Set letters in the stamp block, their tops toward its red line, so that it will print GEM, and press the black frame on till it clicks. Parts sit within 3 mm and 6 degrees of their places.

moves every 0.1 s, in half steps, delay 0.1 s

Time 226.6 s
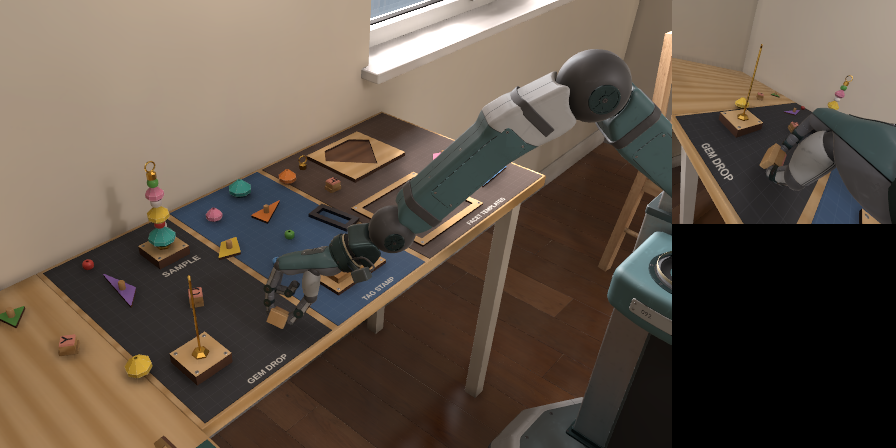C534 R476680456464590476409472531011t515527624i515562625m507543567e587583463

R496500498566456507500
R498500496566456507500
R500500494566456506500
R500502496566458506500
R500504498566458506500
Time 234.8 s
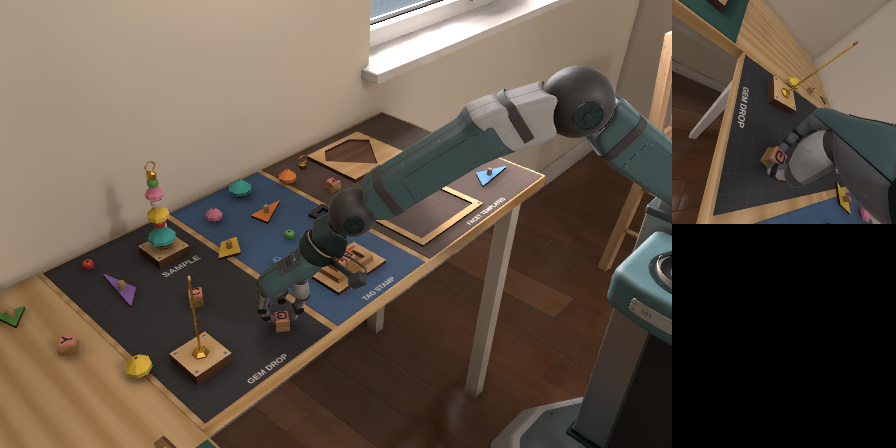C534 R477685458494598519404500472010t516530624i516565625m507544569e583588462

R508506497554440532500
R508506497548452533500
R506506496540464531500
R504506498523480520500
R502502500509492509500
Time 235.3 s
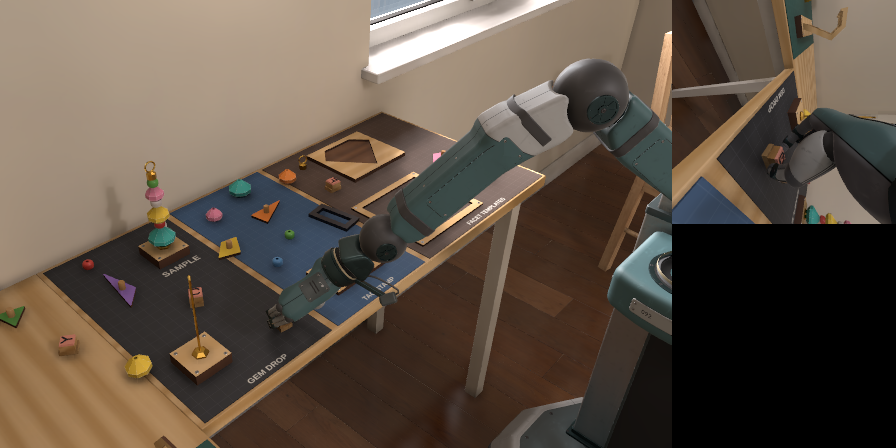C534 R477686458455576547428500430010t515530624i516565625m507544569e586585459

hold
hold
Rt501503500i500497500
R500498502496504500500t500501500i500499500
R498496502480516499500t500499500i500501500
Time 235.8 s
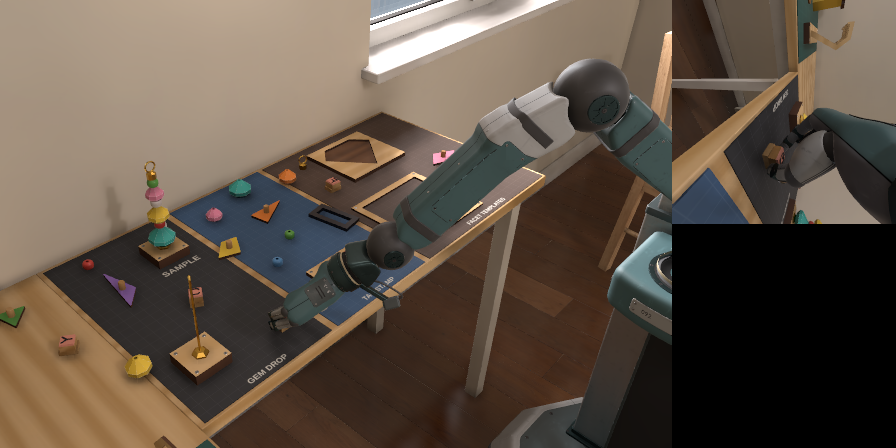C534 R477686458450572548431500428010t515530624i516565625m507544569e586585459

R496494504460530497500t500497500i500503500
R496494506442544496500t500495500i500505500
R496494506434552496500t500490500i500509500m500500502
R497494508430554497500i500507500m500500504
R497496510428556499500m500500505
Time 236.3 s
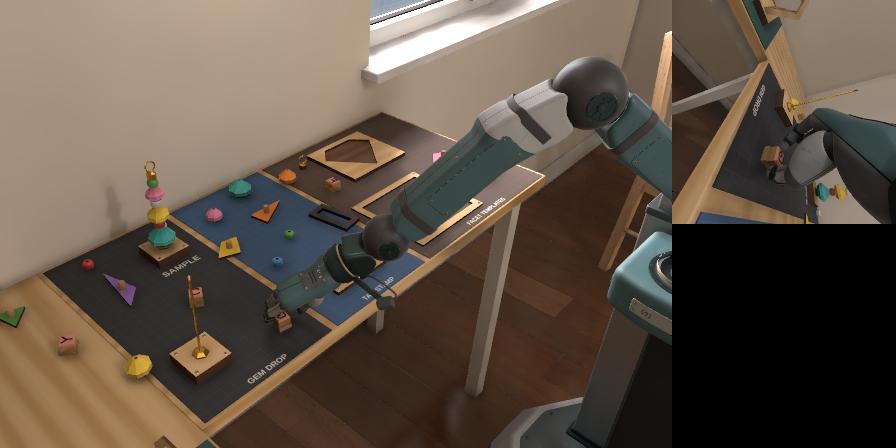C534 R477685459466590527411478461021t515522625i516573625m507543569e586584461

R499498510428556499500
R499500510430556499500
R499500510430556499500
R501502510428556501500
R503506510428556501500
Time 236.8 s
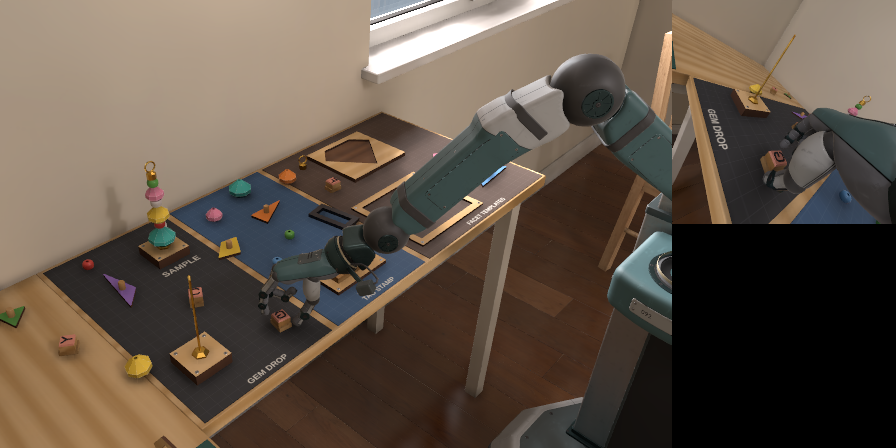C534 R477685459469593482407474526026t515518624i516575625m507543574e586585464

R503506508430554501500
R503506508440546502500
R504506506452538501500
R502504504472522500500
hold
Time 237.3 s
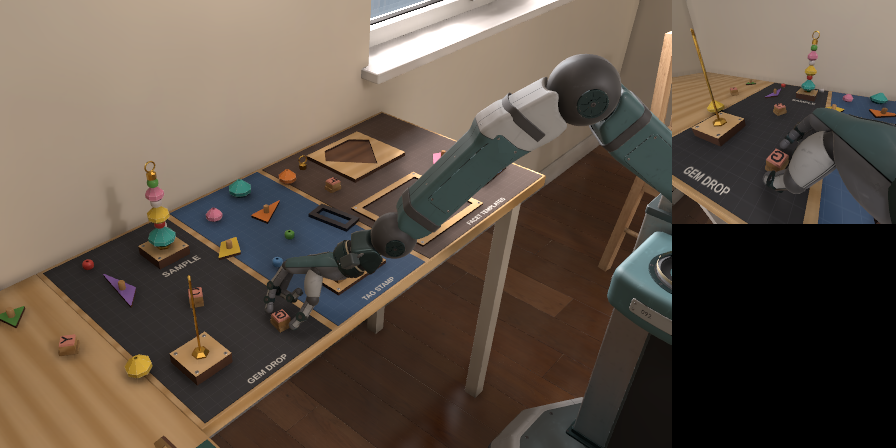C534 R477686460454574452427499569026t515518624i516575625m507543574e585585465

hold
R500498500500500500500
hold
Rt500506500i500496500
hold
Ri500496500
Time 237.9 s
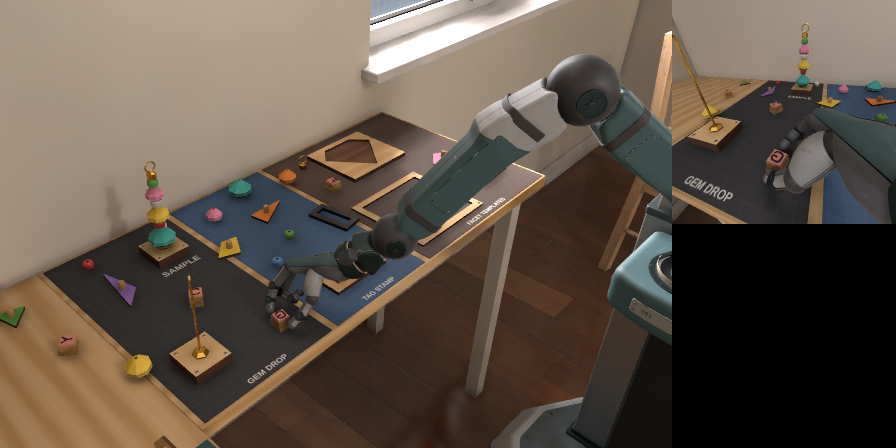C534 R477686460453573451428501570021t515522624i516572625m507543574e585585465

Rt500505500i500496500
Rt500504500i500496500
Rt499504500i499496500
Rt499504500i499496500
Rt500504500i500495500
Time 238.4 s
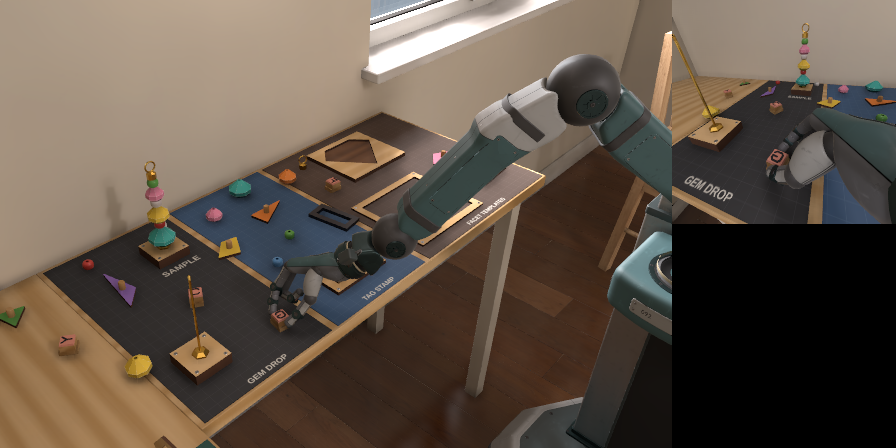C534 R477686460453574451428501570013t515528624i515568625m507543574e585585465

Rt500504500i500495500
Rt500501499i500498499
R500500500502498498500t500503499i500496499m500500498
R498500500517488487500m500500497
R494498500532474476500t501506499i501495499
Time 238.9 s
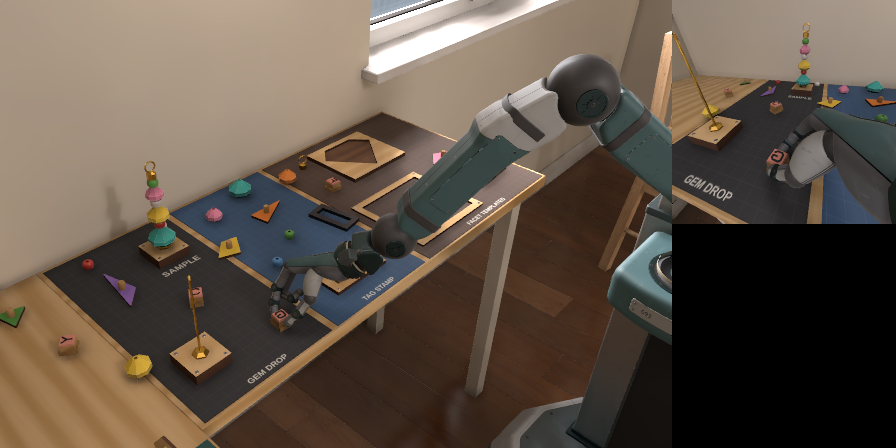C534 R477686460455575452427500569010t515529624i515565625m507544573e585585465

R492496497544458469500m500500497
R492496495550448467500
R494498496548446475500
R496498496539452483500
R498500498523470492500
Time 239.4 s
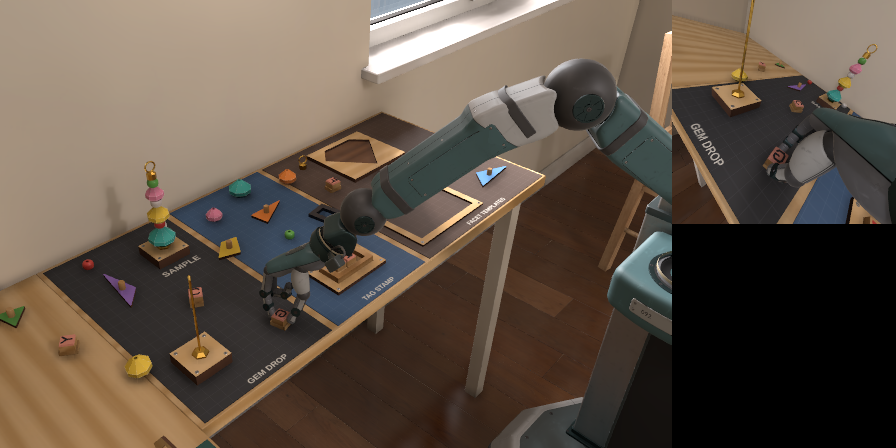C534 R477686460490597476406499535010t516530624i515565625m507544569e584587465

hold
hold
hold
R502474502t500508498i501492498m500500498
R506446506498502500500t499511497i501489497m500500497
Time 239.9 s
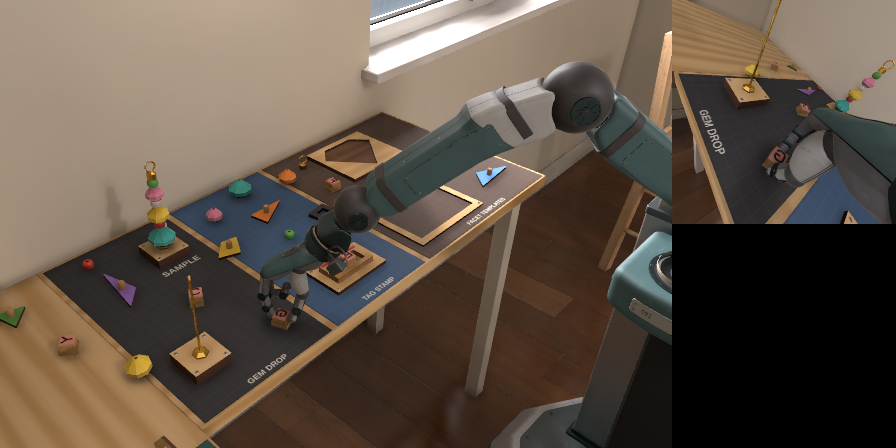C534 R477686460495598482404500526009t516530624i515565625m507544569e583588464

R518424523498508502500t500511497
R533424542496512502500m500500497
R559448574494522502500m500500497
R581480602490532503500
R592498617490536503500
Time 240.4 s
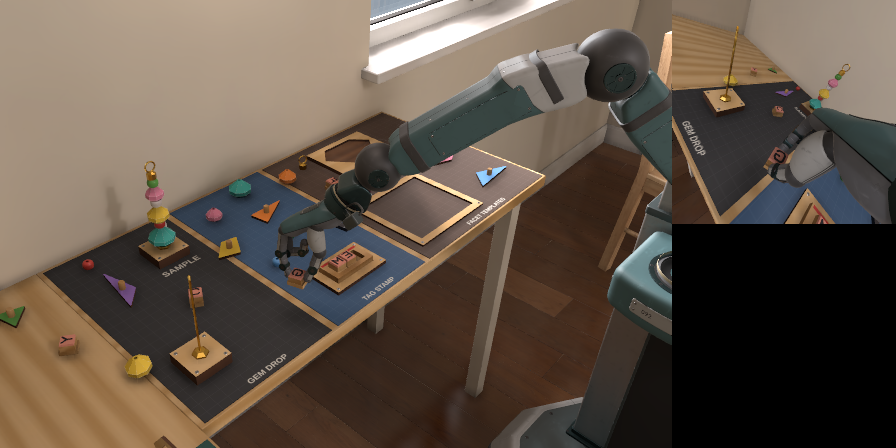C534 R486670472491597479408499538009t514530624i515565625m507544565e593577467

R594502619490538505500m500501498
R592508615490538505500
R585518606492536503500
R559532576494524502500
R533540546498514502500
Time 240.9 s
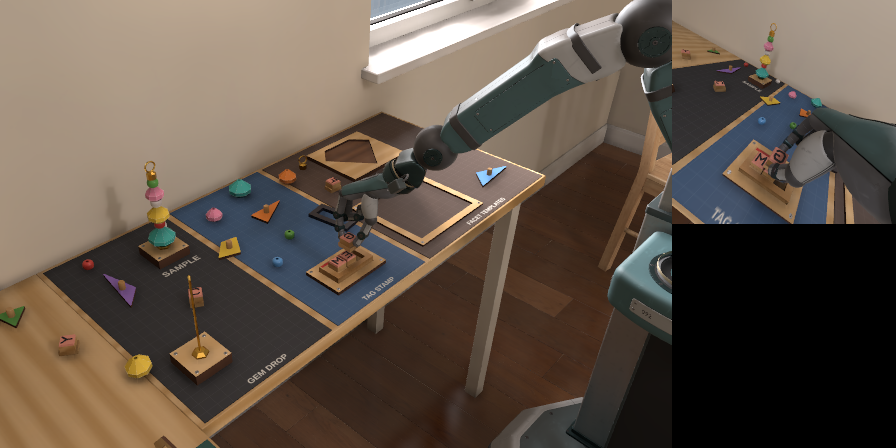C534 R508672499478594475424500565009t514530624i515565625m507545562e608568475

R514532523500506500500
hold
hold
hold
R500500500500500498500
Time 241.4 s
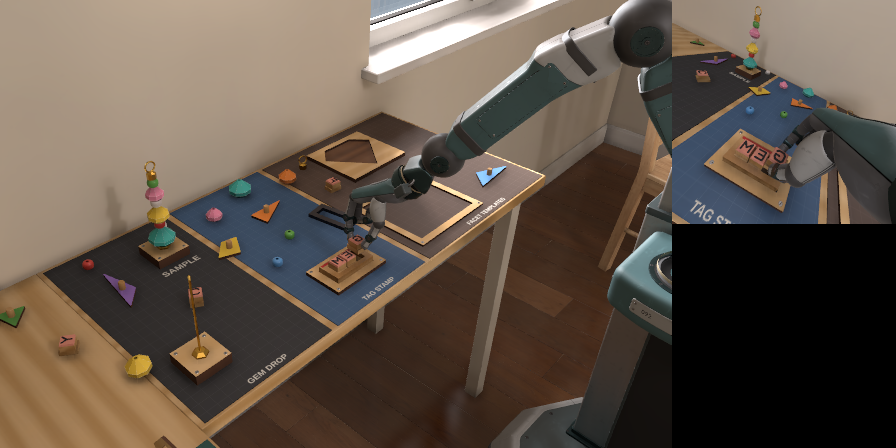C534 R511677503477594475427500568009t514530624i515565625m507545562e607569478

R494504502501494486500
R490506503500488474500
R490508501500490476500
R494508498497496484500
R496510496
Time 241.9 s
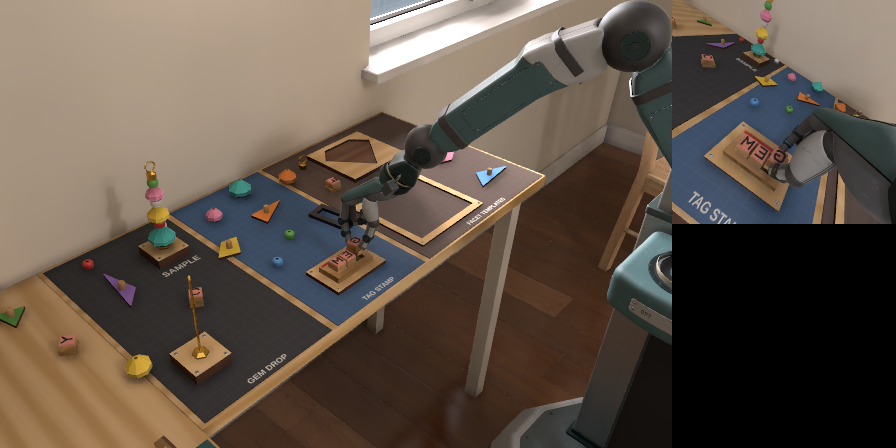C534 R510678503492596474424511564009t514530624i515565625m507545562e604571479

R498512498498500496500
R498510500
R498506504
R496504504502500504500
R500504502505500514500
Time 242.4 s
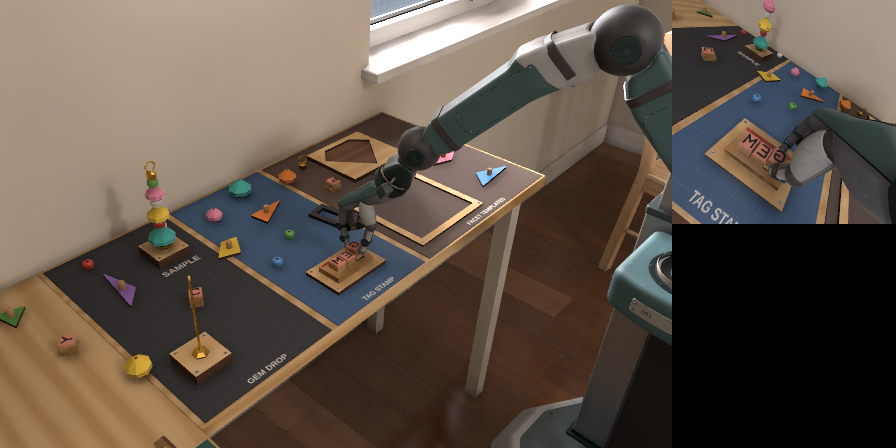C534 R509681503494596473424513564009t514530624i515564625m507545562e602572479

R506506498506500522500
R508508497507500520500
R506510498503500514500
R504510498t502511497
R504510500500500502500
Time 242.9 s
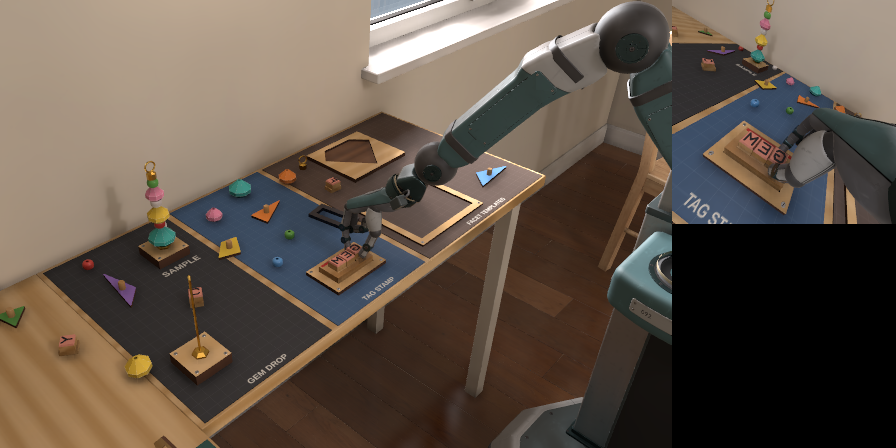C534 R510683503481596477424500564009t514530624i515564625m507545562e603571479

R502508500
R500500500500500500500
hold
hold
hold
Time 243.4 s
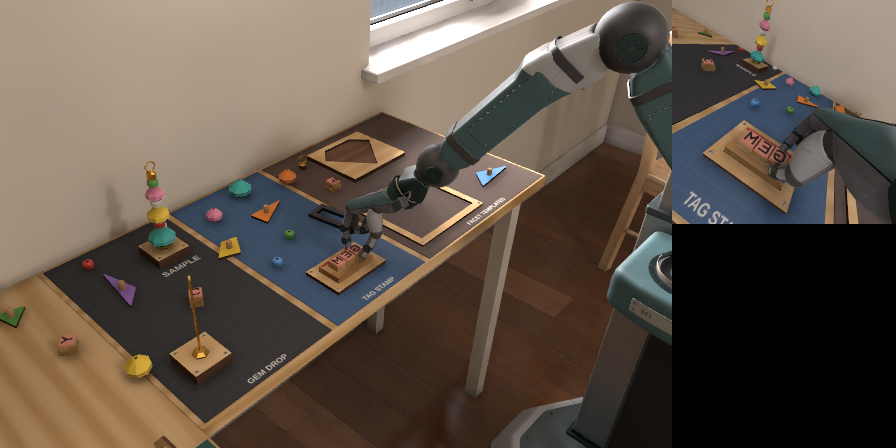C534 R510683503481595478424500564009t515530624i515564625m507545562e603571479

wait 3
Rt501508499i501493499
Rt500495502i500507502m500500502
Rt500477503i499526502m500499505
Rt499464500i499530500m499500506
Rt499467499i500532497m499499508
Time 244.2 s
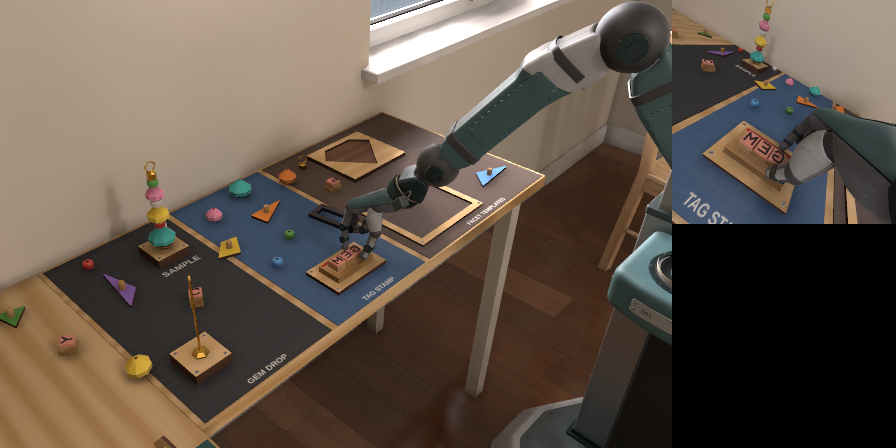C534 R510683503481596478424500564037t515513627i514586628m507544567e603571479

Rt500476496i501520496m500499507
Rt501487497m500500505
Rm500500503
Rt500502500i500498501
R500484504502498498500t500505501i500495501
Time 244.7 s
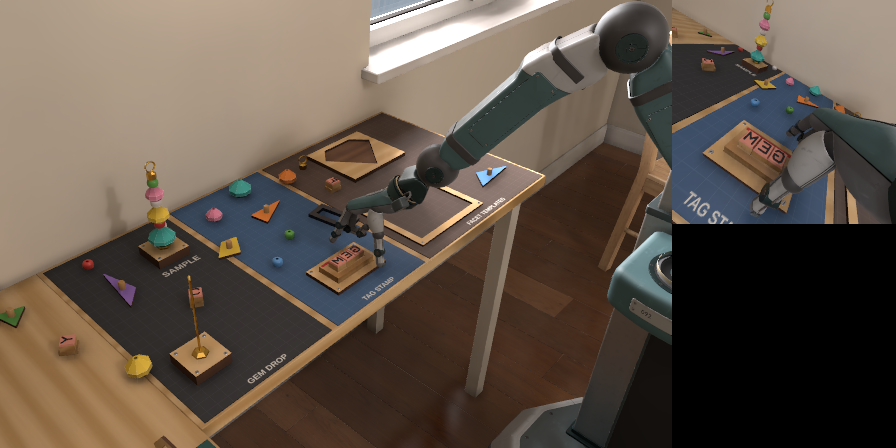C534 R510683503481595478424500564071t515489623i515605624m506543574e603571479

R497462508506492498500t500508501
R494450526522478498500t500506501i500493501
R489458543540460495500
R486474559553450492500t499500500i500498500
R486490563557446488500t500502500i500497500
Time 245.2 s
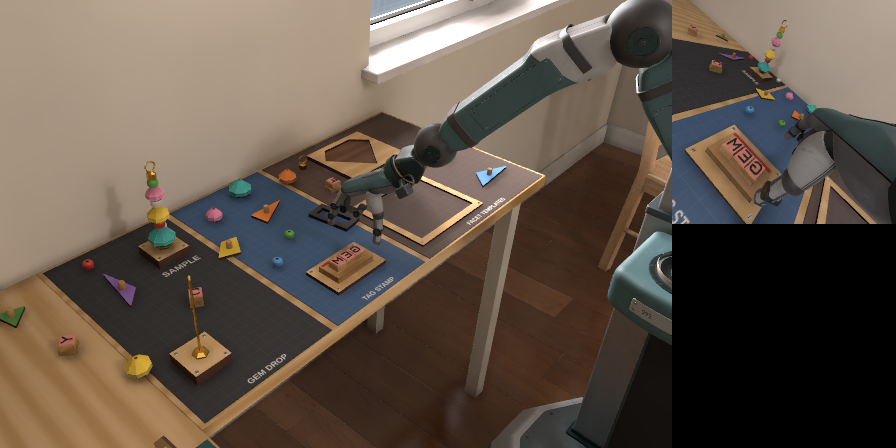C534 R508674510486599494412491547057t515497625i515596626m506543574e607569479

R486500563559446488500t500499500i500499500
R488502563559448488500t500502500i500497500
R490508563561448486500t500500499i500501500
R490512561561450486500i500501500
R492522552553458488500
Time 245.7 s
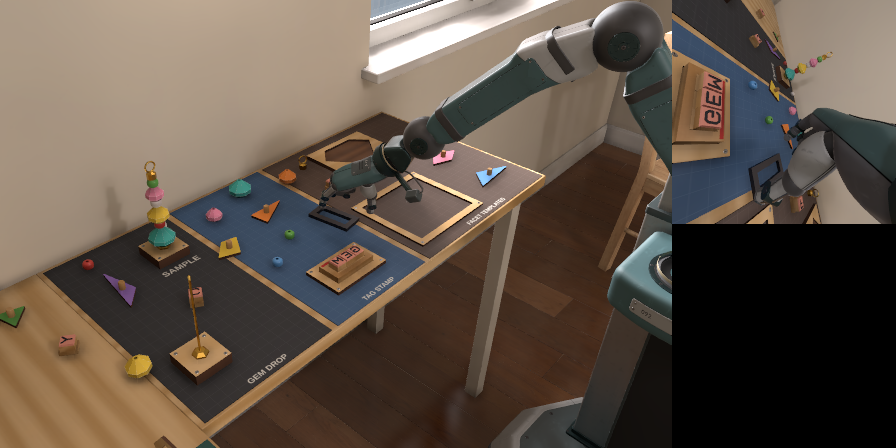C534 R505674528490591541401491495055t515499624i515595625m506543574e603572483

R495526538539470491500
R498522522522484494500
hold
hold
R500500500500500500500
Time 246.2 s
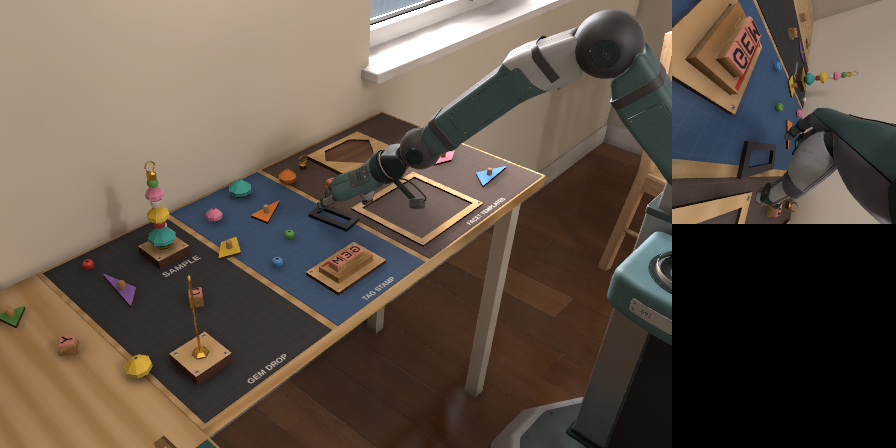C534 R504678535485579559403500476056t515498624i515596625m506543574e599576486

hold
R491512507
R481526519500502502500
R476542524
R481548521498502500500
R487532513482516499500
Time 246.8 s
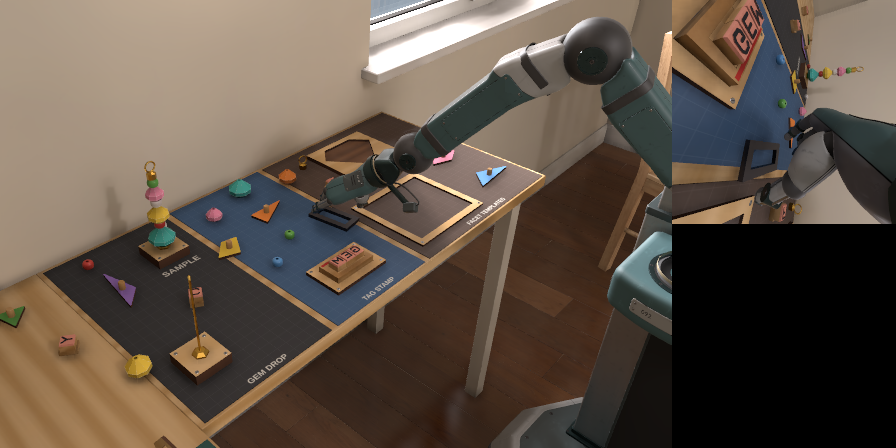C534 R501683538486579559403500477056t515498624i515596625m506543574e595581489

R489510509460534495500
R490496505446548496500
R490496501444554500500
R492498499447558506500
R492498497451562511500
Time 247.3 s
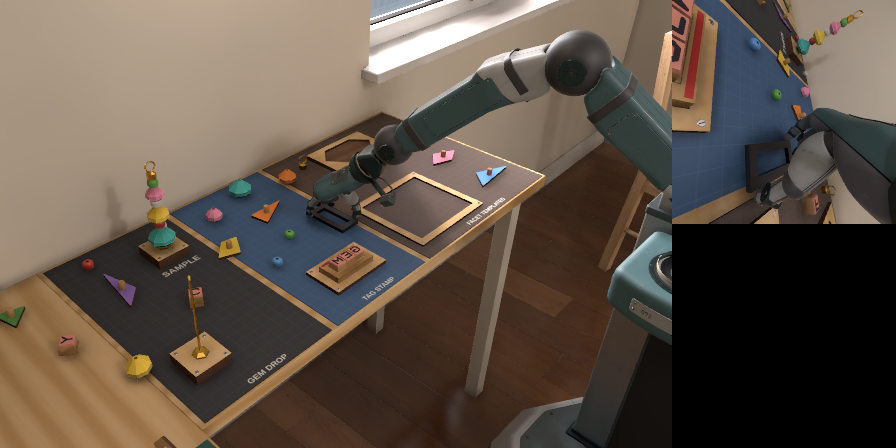C534 R498688540502595531400499507057t515498624i515596625m506543574e591586492

R496500500453564515500
R500500502457564519500
R504500504460564525500
R506500504464562532500
R508500505465562536500
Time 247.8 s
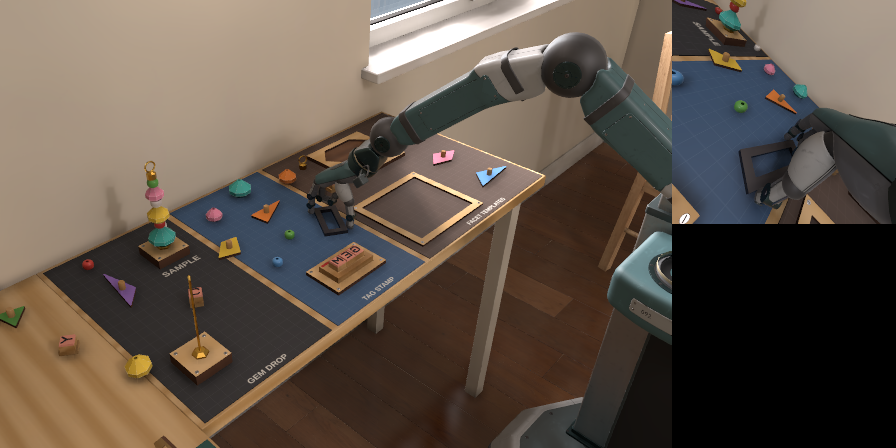C534 R497688538493599491420500560057t515498624i515596625m506543574e591587494

R510502505465558542500
R512504503469554548500
R512506501472550554500
R510500501479536545500
R506492500488520527500
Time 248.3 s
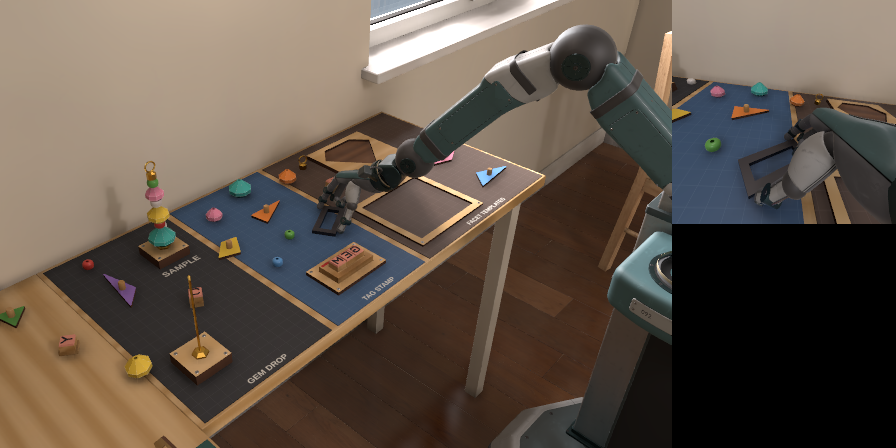C534 R498688539447582478460499592057t515498624i515596625m506543574e594584494

R500480500500500502500
R496472500507486478500
R494474500508484476500
R498486500505492486500
hold
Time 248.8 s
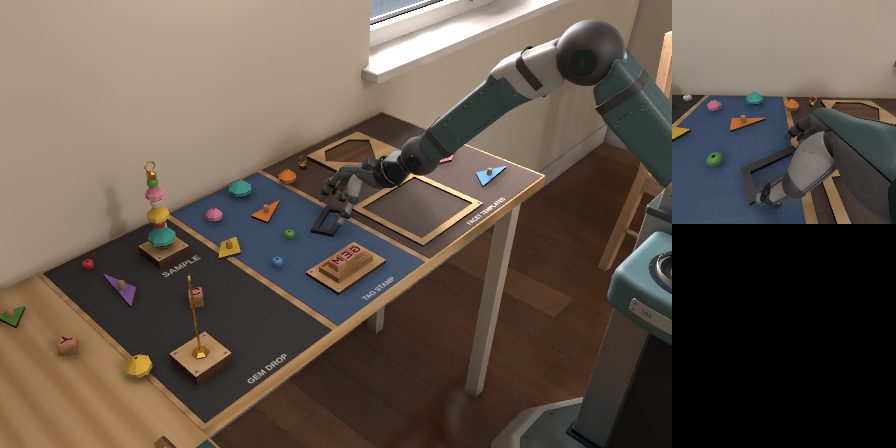C534 R498683539446581478461500592057t515498624i515596625m506543574e596582493

R500500500
R500500500500500500500t500505501i500498500
R500498496509488491500t501509497i500490493
R499494490522470477500t500512489i500488490
R499492486532456468500t500509494i500493495
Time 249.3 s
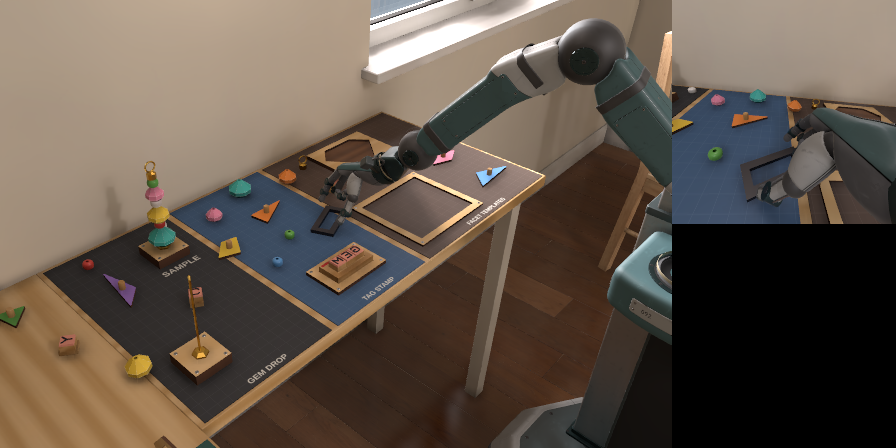C534 R498683538453585478455498589046t516504623i515588623m506543574e596582493

R499492484537446462500t499505499i500498503m500500499
R499492482539440461500t500500498i500499497m500501500
R499494480539438461500t500502497i500498498
R499496482534442466500t500506496i500494497m500500498
R499496484528448472500t500499498i500502500m500499500
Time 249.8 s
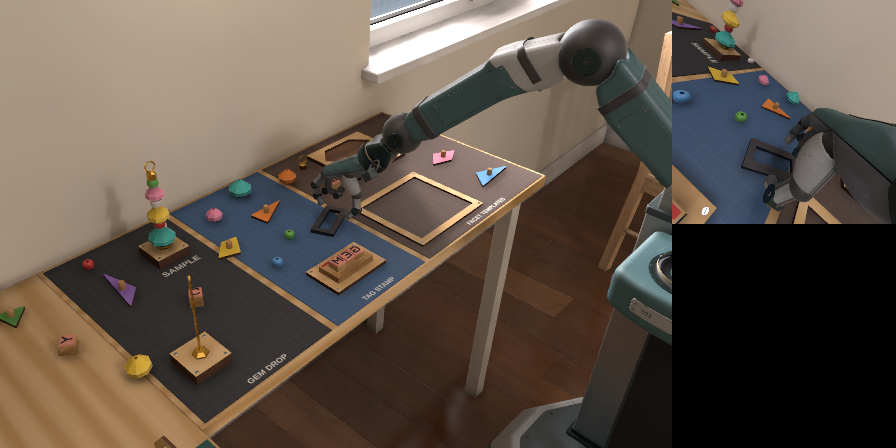C534 R500681535491600496416495554036t516512616i515582617m506544574e596581491

R501496490517466481500t500499500i500500499
R500498494t500501500i500497499m500500499
R500500498502496498500t500508500i501491498m500500497
R500500498500500500500t500508499
Rt500496500i500505500m500500502
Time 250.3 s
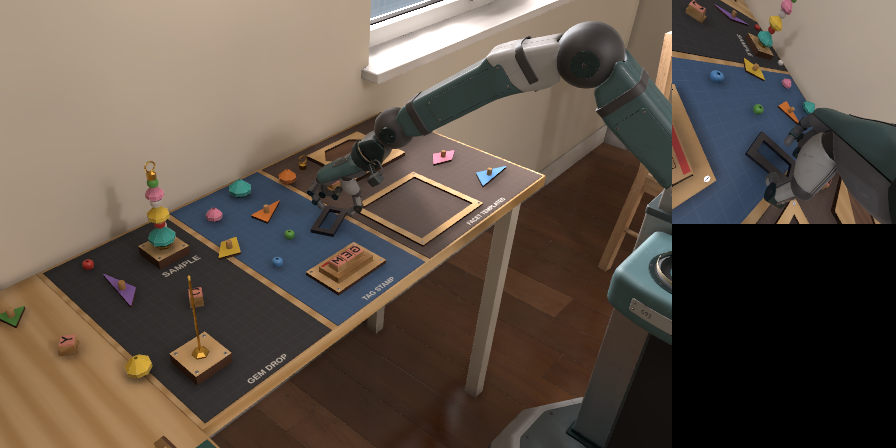C534 R500681533502600506407500536026t515518615i516575616m506543571e595582490

Rt500493499i499508499
Rt500493499
Ri500503498
hold
hold
R489518513504496498500
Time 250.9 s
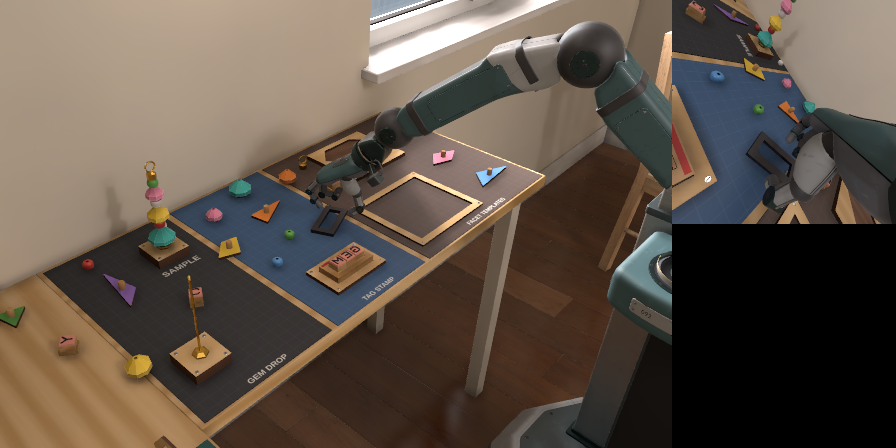C534 R500681533502600506407500536037t515511614i515583614m506543574e595582490

R480538523506492498500
R480548523506494498500
R489542513504496498500
R498526506
hold
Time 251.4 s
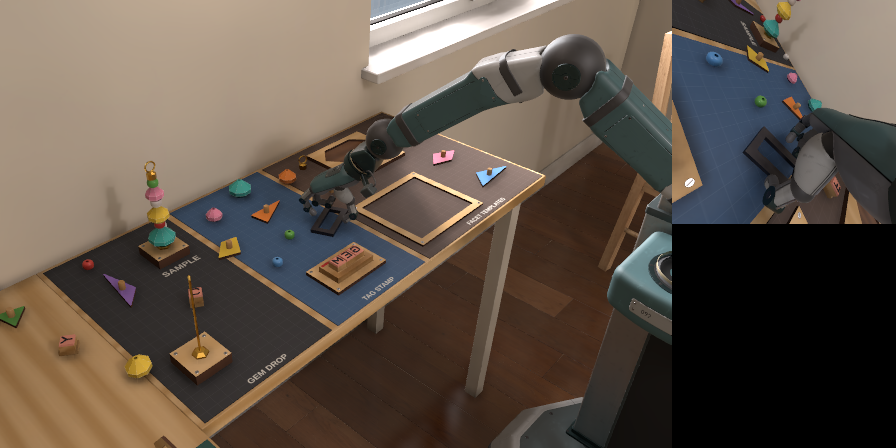C534 R497689537504599510405500532037t516511614i515583614m506543574e590588493

hold
hold
R500500500t500505493i500495493
R500502502
R500504502i501495495
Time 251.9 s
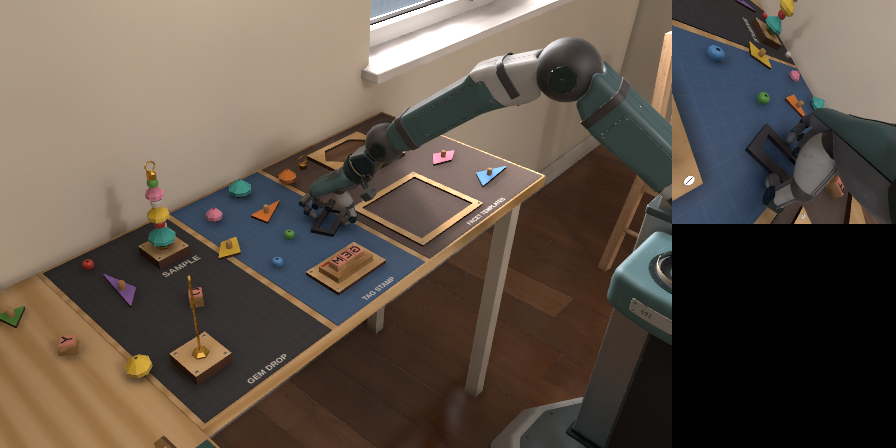C534 R497690537504599510405500532033t516514610i515580610m506543574e589589493

R500506500t501504498i501496499
Rt501505499i501495500
R500500500498504502500t500501500i500495500
R500500500485522507500t500502499i500498499m500500499
R500502500471544514500t500503500i500497499m500500497
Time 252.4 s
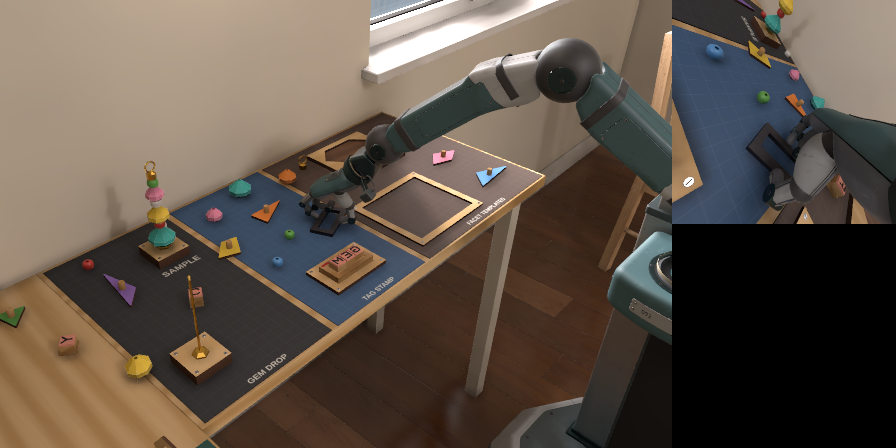C534 R497691537503600508406500534028t516517607i516576608m506543574e589589494

R500502500462560523500t500503499
R500502500460566529500m500500497
R502502500464562534500m500500497
R502502500470550532500
R502502500483530521500m500500497
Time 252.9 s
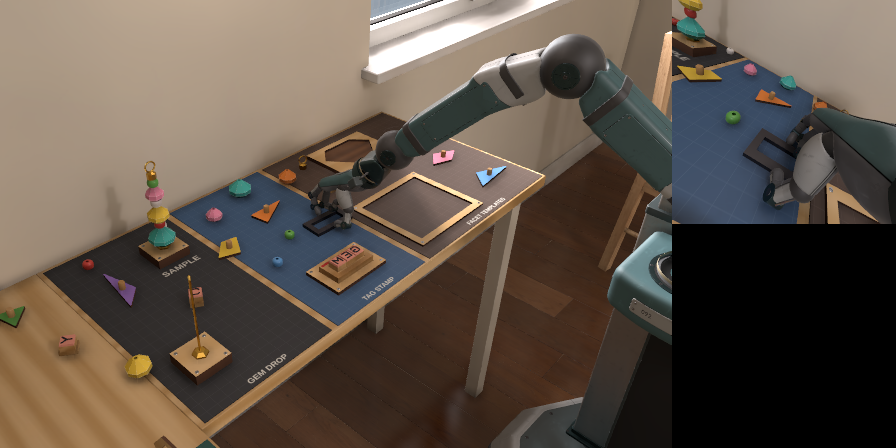C534 R496691536476595481436499577027t516518607i516577608m506544570e591588494

R500502500
hold
hold
R500476496t500504499i501494498m500501498
R501450490500498500500m500500497
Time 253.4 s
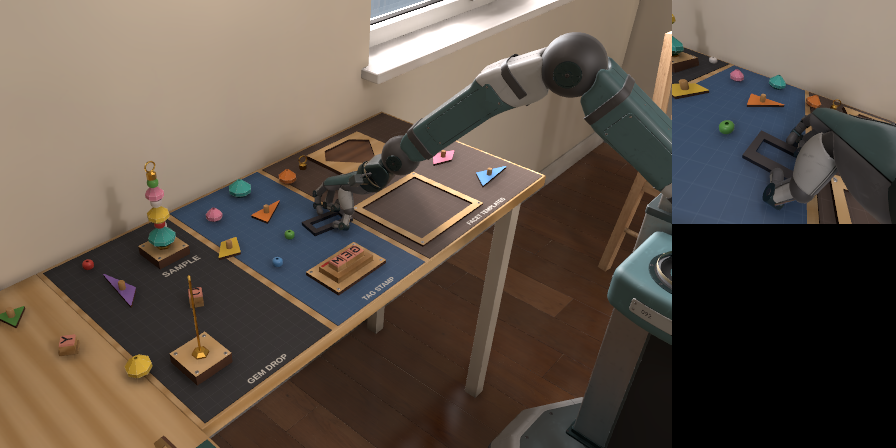C534 R496691536468592478442499582027t516518607i516577608m506544567e591587494

R506430470500496500500t500505499i501493498m500500497
R512428447500492498500m500501497
R520450409500488498500
R526480380500482498500
R529498366500480498500
